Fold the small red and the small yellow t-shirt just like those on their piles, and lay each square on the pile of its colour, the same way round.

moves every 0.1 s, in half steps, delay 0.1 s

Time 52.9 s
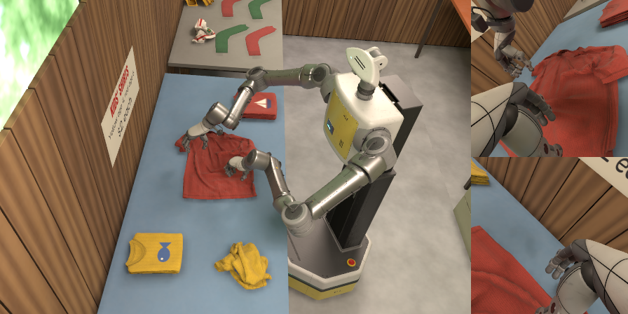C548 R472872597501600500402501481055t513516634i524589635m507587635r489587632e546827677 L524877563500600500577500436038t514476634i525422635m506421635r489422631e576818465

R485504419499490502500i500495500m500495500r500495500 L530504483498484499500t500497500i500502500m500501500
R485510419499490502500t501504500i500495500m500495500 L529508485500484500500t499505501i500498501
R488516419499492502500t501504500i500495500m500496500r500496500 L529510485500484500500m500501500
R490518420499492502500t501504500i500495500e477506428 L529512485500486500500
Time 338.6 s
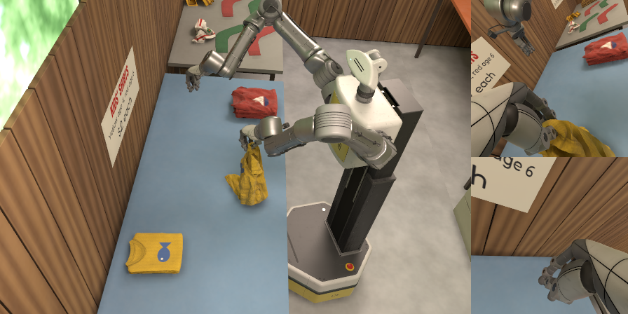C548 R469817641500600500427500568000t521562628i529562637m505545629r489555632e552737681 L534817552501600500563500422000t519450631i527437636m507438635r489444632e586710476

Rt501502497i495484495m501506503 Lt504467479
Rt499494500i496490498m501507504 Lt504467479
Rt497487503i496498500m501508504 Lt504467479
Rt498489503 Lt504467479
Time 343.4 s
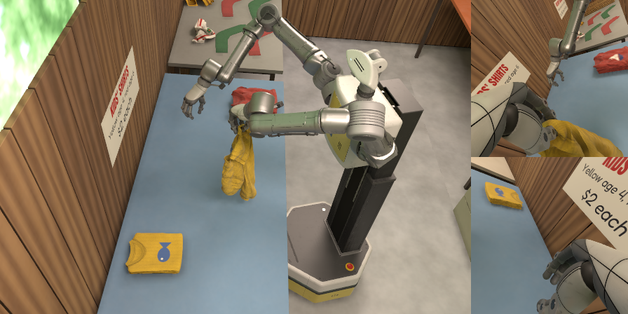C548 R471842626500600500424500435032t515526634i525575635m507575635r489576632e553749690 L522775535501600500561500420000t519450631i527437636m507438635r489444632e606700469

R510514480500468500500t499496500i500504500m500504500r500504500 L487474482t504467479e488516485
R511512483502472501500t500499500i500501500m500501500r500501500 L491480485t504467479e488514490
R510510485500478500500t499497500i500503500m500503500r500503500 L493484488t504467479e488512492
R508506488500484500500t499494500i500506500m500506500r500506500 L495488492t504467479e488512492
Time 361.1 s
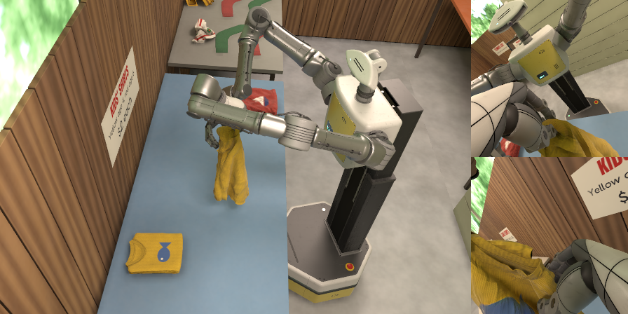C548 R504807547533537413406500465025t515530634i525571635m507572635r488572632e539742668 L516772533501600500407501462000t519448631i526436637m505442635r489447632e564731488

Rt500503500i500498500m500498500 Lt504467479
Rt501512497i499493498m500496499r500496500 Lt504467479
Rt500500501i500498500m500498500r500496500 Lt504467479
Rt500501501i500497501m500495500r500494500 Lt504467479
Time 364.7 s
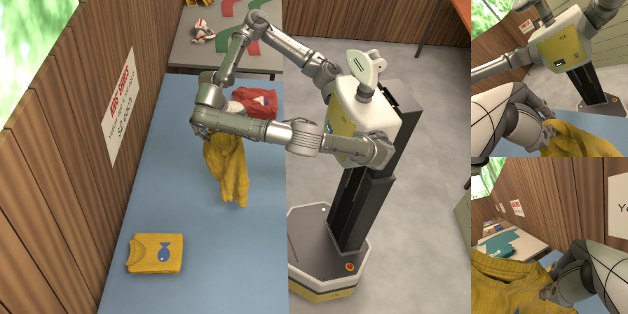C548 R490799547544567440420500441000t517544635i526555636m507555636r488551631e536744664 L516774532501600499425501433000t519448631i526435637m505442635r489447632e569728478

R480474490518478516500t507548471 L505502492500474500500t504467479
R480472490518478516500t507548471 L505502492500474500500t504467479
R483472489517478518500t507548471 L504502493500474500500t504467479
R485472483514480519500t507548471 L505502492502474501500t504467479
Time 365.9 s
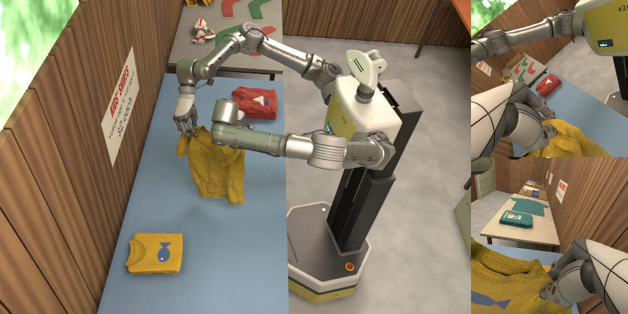C548 R476782535525596489460500408000t518545635i527555636m507555636r488551631e528741630 L517776526501600500480500402000t519448631i526435637m505442635r489447632e584723461

R493476462506476520500t507547471 L505502489500474500500t504467479
R497476467505480518500t507547471 L504500490500478500500t504467479
R497480475503486514500t507546471 L504500493500482500500t504467479
R499486483502490511500t507546471 L507498497500486500500t504467479
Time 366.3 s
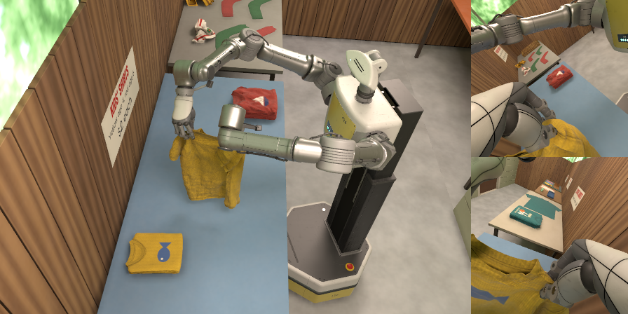C548 R474778527512599497476500403000t518545635i527555636m507555636r488551631e528741619 L517777523501600500498500400000t519448631i526435637m505442635r489447632e589721457

R499492490500492507500t507546471 L506498499500492500500t504467479
R501494498t507546471 Lt504467479
Rt507546471 Lt504467479
Rt507546471 Lt504467479
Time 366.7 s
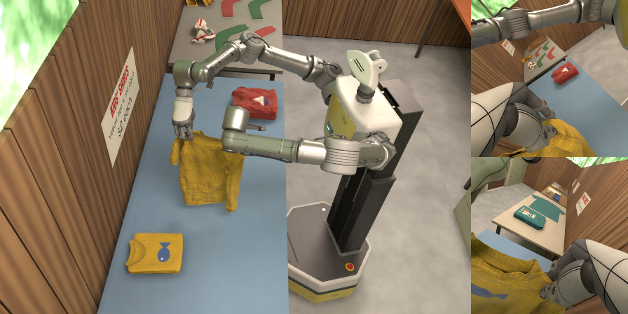C548 R474776525508600498481500402000t518545635i527555636m507555636r488551631e529741617 L518777522501600500503500400000t519448631i526435637m505442636r489447632e590721456

Rt507546471 Lt504467479
Rt507546471 Lt504467479
Rt507546471 Lt504467479
Rt507546471 Lt504467479
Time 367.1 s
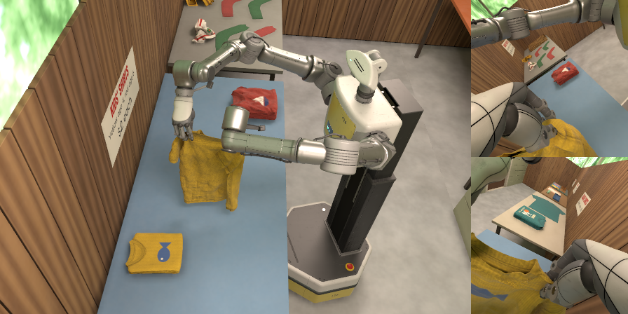C548 R474776525508600498481499402000t518545635i527555636m507555636r488551631e529741617 L518777522501600500503500400000t519448631i526435637m505442636r489447632e590721456

Rt507546471 Lt504467479
Rt507546471 Lt504467479
Rt507546471 Lt504467479
Rt507546471 Lt504467479
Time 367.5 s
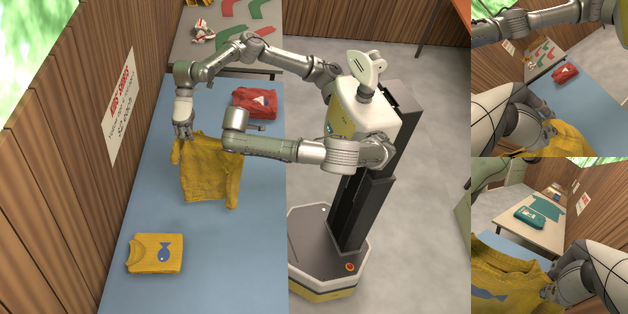C548 R473776525508600498481499402000t518545635i527555636m507555636r488551631e529741617 L518777522501600500503500400000t519448631i526435637m505442636r489447632e590721456

Rt507546471 Lt504467479
Rt507546471 Lt504467479
Rt507546471 Lt504467479
Rt507546471 Lt504467479
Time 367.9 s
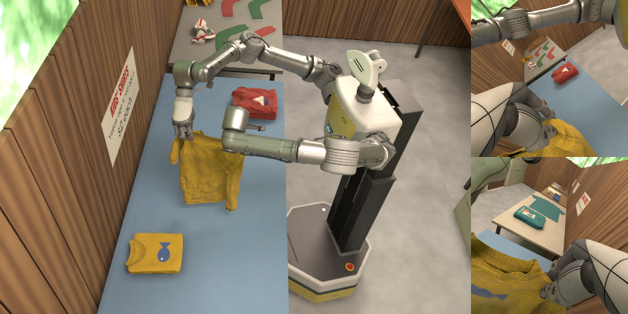C548 R474776525508600498481499402000t518545635i527555636m507555636r488551631e529741617 L518777522501600500503500400000t519448631i526435637m505442636r489447632e590721456

Rt507546471 Lt504467479
Rt507546471 Lt504467479
Rt507546471 Lt504467479
Rt507546471 Lt504467479
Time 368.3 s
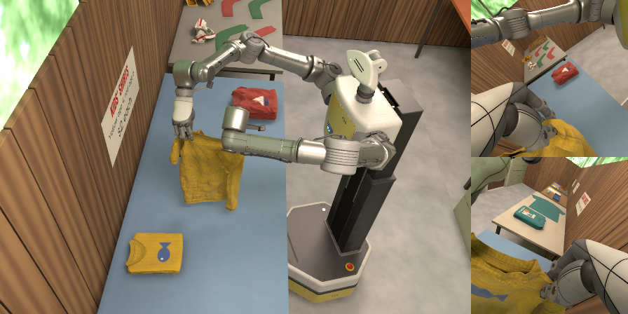C548 R473776525508600498481499402000t518545635i527555636m507555636r488551631e529741617 L518777522501600500503500400000t519448631i526435637m505442636r489447632e590721456

Rt507546471 Lt504467479
Rt507546471 Lt504467479
Rt507546471 Lt504467479
Rt507546471 Lt504467479
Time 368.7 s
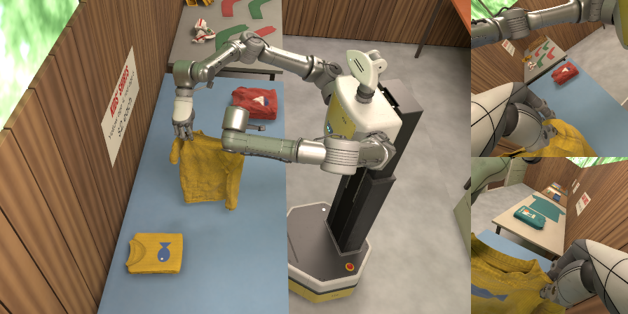C548 R473776525508600498481499402000t518545635i527555636m507555636r488551631e529741617 L518777522501600500503500400000t519448631i526435637m505442636r489447632e590721456

Rt507546471 Lt504467479
Rt507546471 Lt504467479
Rt507546471 Lt504467479
Rt507546471 Lt504467479e487522491
Rt507546471 Lt504467479e480544480
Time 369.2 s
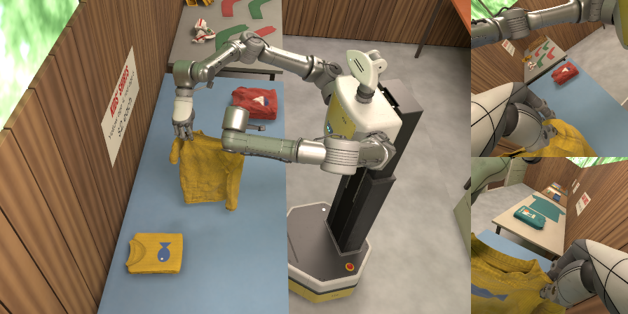C548 R474776525508600498481499402000t518545635i527555636m507555636r488551631e529741617 L518777523501600500503500400000t519448631i526435637m505442636r489447632e590722455

Rt507546471 L503500502500500500500t504467479e476556475
Rt507546471 Lt504467479e475560477
Rt507546471 Lt504467479e472562480
Rt507546471 Lt504467479e472562484
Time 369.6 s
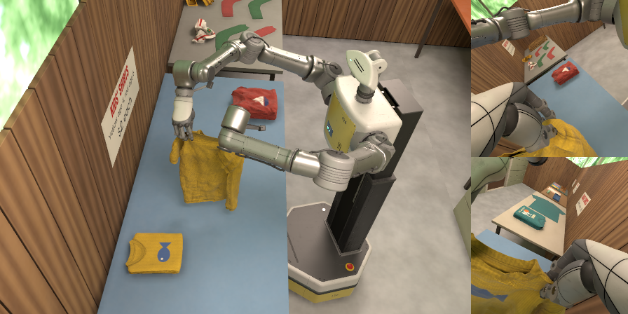C548 R473777525508600498481499402000t518545635i527555636m507555636r488551631e529741617 L518777523500600500504500400000t519448631i526435637m505442636r489447632e586734450

Rt507546471 Lt504467479e471562489
Rt507546471 Lt504467479e469564492
Rt507546471 Lt504467479e470564495
Rt507546471 Lt504467479e469564500
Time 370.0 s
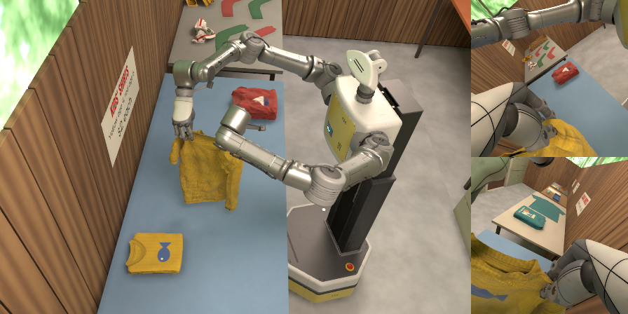C548 R474776525508600498481499402000t518545635i527555636m507555636r488551631e529741617 L518777523500600500504500400000t519448631i526435637m505442636r489447632e581746447

R501502498502500501500t507546471 L503502495498500499500t504467479e476552501
R499506490501498503500t507546471 L500508488t504467479
R501514479500498504500t507546471 L500514478t504467479
R502522471501496506500t507546471 L498522470t504467479
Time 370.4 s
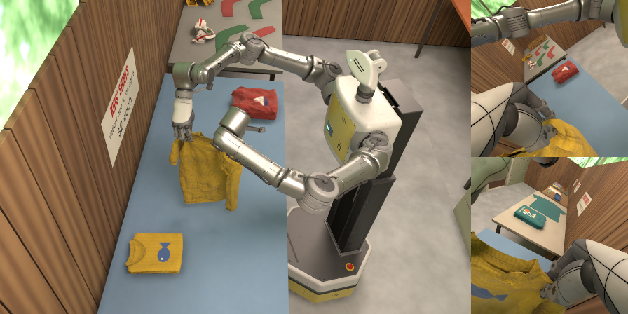C548 R473778523507600498482500402000t518545635i527555636m507555636r488551631e529741615 L517778521500600500504500400000t519448631i526435637m505442636r489447632e579753446

R501532465502494508500t507546471 L495532463t504467479
R499542461501494510500t507546471 L493542460t504467479
R499550468500494507500t507546471e497526465 L493552467t504467479
R500556481500496504500t507546471 L496558481t504467479
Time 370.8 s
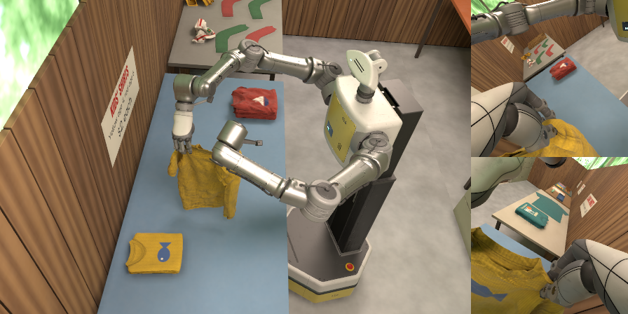C548 R472786515502600500486500401000t518545635i527555636m507555636r488551631e528745609 L515786512501600500504500400000t519448631i526435637m505442636r489447632e581757443

R503558502498498503500t507546471 L502558501t504467479
R504558524t507546471 L504556524497500501500t504467479
R504552538496500502500t507546471 L504554538496500500500t504467479
R504548545494500501500t507546471e489524550 L505550544496500500500t504467479
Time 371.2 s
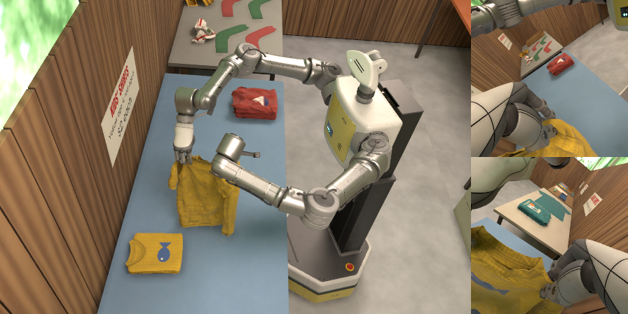C548 R472800517499600499488499401000t518545635i527555636m507555636r488551631e525751614 L515801514501600499503499400000t519448631i526435637m505442636r489447632e580764441

R505548548494500501500t507546471e489524550 L506548546494500501500t504467479
R506548546494500501500t507546471e490526548 L506548546494500501500t504467479
R505548548494500501500t507546471e492528550 L506548546496500500500t504467479
R503548547496500500500t507546471e494530543 L506548546496500500500t504467479
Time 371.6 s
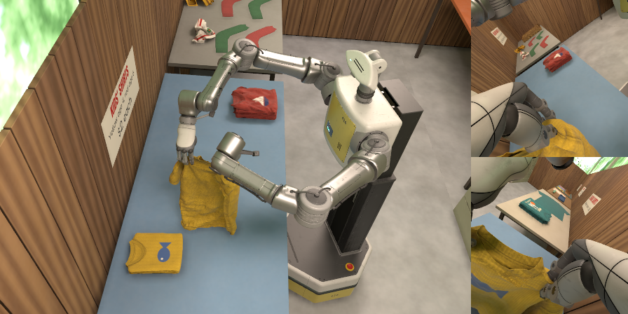C548 R473812526498600495488495401000t518545635i527555636m507555636r488551631e524755627 L516812524501600495503495400000t519448631i526435637m505442636r489447632e576768445

R503548547496500500500t507546471e495532542 L506548546496500500500t504467479
R506548546494500501500t507546472e496532543 L505548548496500500500t504467479
R505546548494500501500t507546472e497532541 L505548548494500501500t504467479
R505546548496500500500t507546471e500534540 L505544548t504467479
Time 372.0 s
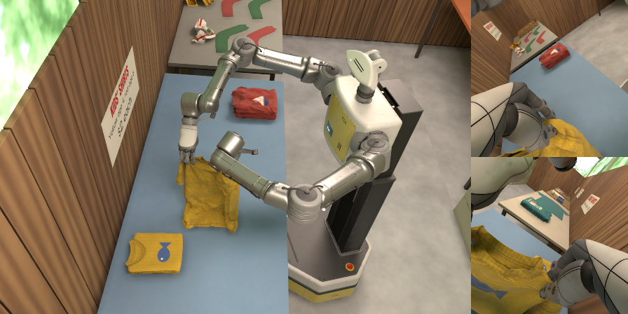C548 R473823536498600491487491401000t518545635i527555636m507555636r488551631e523760639 L516824534501600491503491400000t519448631i526435637m505442636r489447632e570771450

R505544548496500500500t507546471e501532539 L507544549496500500500t504467479
R505546548494500501500t507546471 L507546549496500500500t504467479
R505544548494500501500t507546472 L505544551494500501500t504467479
R504544550496500500500t507546472 L505542551494498501500t504467479
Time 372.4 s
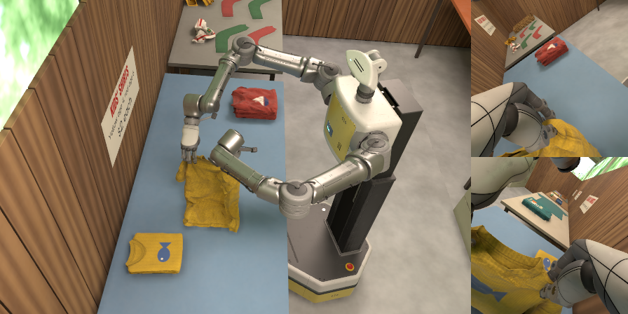C548 R474832545498599487487487402000t518545635i527555636m507555636r488551631e524765646 L516833543501599488503488401000t519448631i526435637m505442636r489447632e566774456

R504542550496500500500t507546471 L505542551494500501500t504467479
R505542548494500501500t507546471 L505542551t504467479
R507542549t507546471e509532534 L507542549496500500500t504467479
R505542551497500501500t507546472e510530533 L507542549494498501500t504467479
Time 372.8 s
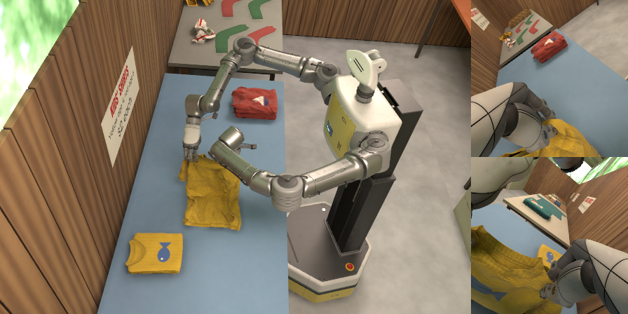C548 R474842556498599484487484402000t518545635i527555636m507555636r488551631e526772656 L517842554501599484503484401000t519448631i526435637m505442636r489447632e560777465

R507542549494498501500t507546472e510540533 L507542552494500501500t504467479
R507542549494498501500t507546472e512544534 L505542551496500500500t504467479
R504540550494500501500t507546471e515540533 L505540551496500500500t504467479
R504540550496500500500t507546471 L505542551t504467479
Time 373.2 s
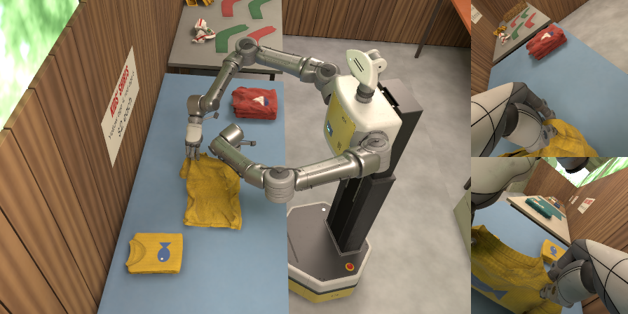C548 R475853569497598479488479403000t518545635i527555636m507555636r488551631e531780668 L518853566502598479503479402000t519448631i526435637m505442636r489447632e554781478

R505540548496500500500t507546472 L507540552496500502500t504467479
R505540548t507546472 L507538552494500501500t504467479
R505540551496500502500t507546472 L505540551t504467479
R505538551494500501500t507546471 L505540551497498501500t504467479
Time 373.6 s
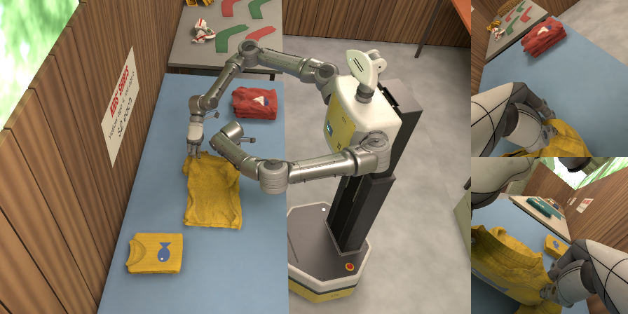C548 R476862580496597476488476404000t518545635i527555636m507555636r488551631e535788675 L518863577502597476503476403000t519448631i526435637m505442636r489447632e551786490

R505538551t507546471e516534520 L507538552494498501500t504467479
R505536551497500501500t507546472e515534517 L506538554t504467479
R505536551494500501500t507546472e520538520 L506536554497500501500t504467479
R504536553t507546472 L508538555497500501500t504467479
